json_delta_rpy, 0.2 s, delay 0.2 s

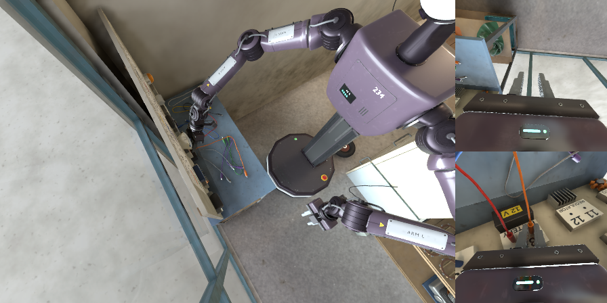R 686 -281 107, 49 34 -80, 0 92 39, 11. L 408 269 165, 29 0 -96, 0 100 0, 30. Base. Camera 677 137 1125, -12 -29 -95, -87 50 -4

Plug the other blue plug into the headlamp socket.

{"right": {"position": {"x": -0.4, "y": -0.6, "z": 0.6}, "grip": 0.22}}
